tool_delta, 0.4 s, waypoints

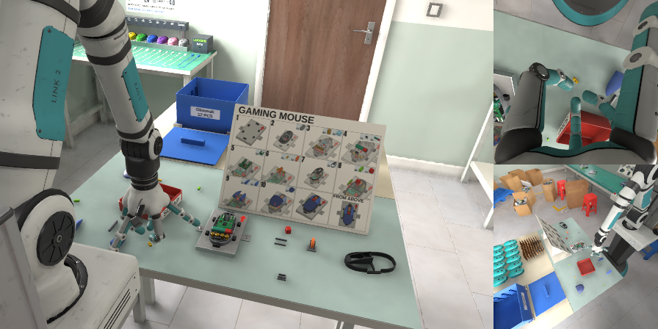R -197 626 716, 0 100 0, -61 0 79, 23, tips 0 -19 132, 111 -36 131, 11 16 133, -11 16 132, -112 -37 130. Base. Camera 659, 3 50 87, 100 -7 0

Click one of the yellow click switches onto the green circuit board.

R500500532500500498501t500500500i502499499m500500500r500500500l499500499 B500500500
